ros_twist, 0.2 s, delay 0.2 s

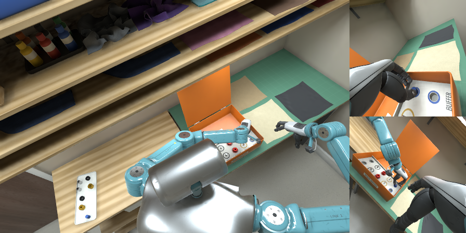R 470 -327 263, 0 0 -100, 63 78 0, 96, tips 15 -12 123, 21 106 124, 4 106 125. L 565 -160 92, 15 -15 -98, -99 -2 -14, 21, tips 15 -29 124, 21 -65 125, 4 -65 125. Base. Camera -56 -77 1178, 48 29 -83, 29 -94 -16

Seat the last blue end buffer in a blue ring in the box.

right_twist: {linear: {x: 0.000, y: 0.000, z: 0.000}, angular: {x: 0.00, y: 0.00, z: 0.00}}
right_gripper: {position: 0.096}
right_thumb: {thumb_x: 0.000, thumb_y: 0.000, thumb_z: 0.000}
right_index: {index_x: 0.000, index_y: 0.000, index_z: 0.000}
right_middle: {middle_x: 0.000, middle_y: 0.000, middle_z: 0.000}
left_twist: {linear: {x: -0.001, y: 0.003, z: 0.007}, angular: {x: 0.00, y: 0.00, z: 0.00}}
left_gripper: {position: 0.025}
left_thumb: {thumb_x: -0.002, thumb_y: 0.007, thumb_z: 0.002}
left_index: {index_x: 0.000, index_y: 0.000, index_z: 0.000}
left_middle: {middle_x: 0.000, middle_y: -0.012, middle_z: 0.003}
cmd_vel: {linear: {x: 0.000, y: 0.000}, angular: {z: 0.00}}
